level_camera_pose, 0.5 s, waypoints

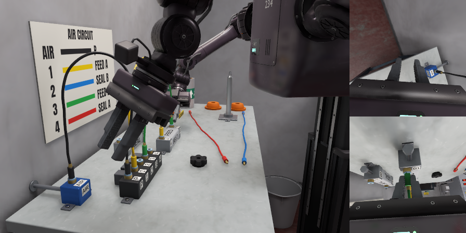R -13 280 1026, -18 65 -74, 97 -2 -25, 12. L -104 165 424, -50 85 -16, -73 -32 60, 27. Base. Camera 356, 0 26 97, 100 1 0
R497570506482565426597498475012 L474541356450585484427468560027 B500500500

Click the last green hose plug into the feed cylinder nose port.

R497570507482565426597498475027
